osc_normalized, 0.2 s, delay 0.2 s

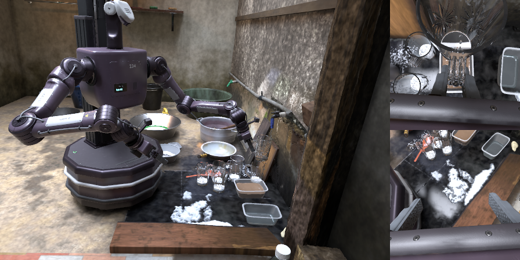R 432 -68 392, 6 70 -71, 100 -8 0, 110. L 546 529 286, 36 33 -87, 68 -74 0, 20. Camera 1195 -700 895, -62 70 -36, 74 68 6

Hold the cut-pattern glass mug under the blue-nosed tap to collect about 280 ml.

[0.000, 0.000, 0.000, 0.000, 0.000, 0.000, -1.00, 0.013, 0.013, 0.001, -0.003, 0.000, -0.007, 1.00]
